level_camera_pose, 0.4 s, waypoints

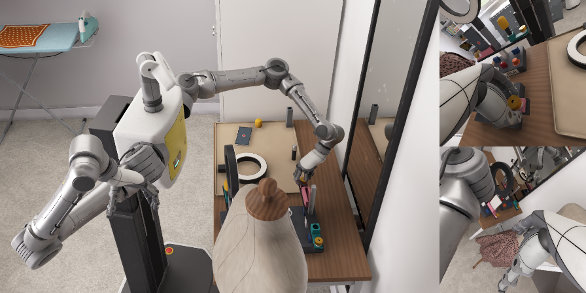R -281 945 845, -8 97 -21, 88 17 45, 104, tips 9 -10 133, 25 112 135, 7 113 135, -11 113 131. L 306 1365 1354, 0 100 -1, 85 0 52, 32, tips 15 -27 134, 26 -75 135, 7 -76 135, -12 -45 65. Base. Camera 1515, -2 65 76, 100 4 0
R430736461492597479588517545104t500500500i500500500m500500500r500500500 L577841588500600499585500552032t500500500i500500500m500500500r500500500 B500500500

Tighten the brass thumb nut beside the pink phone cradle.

L576841589499600498517502598029t500497500i500503500m500503500r500502507
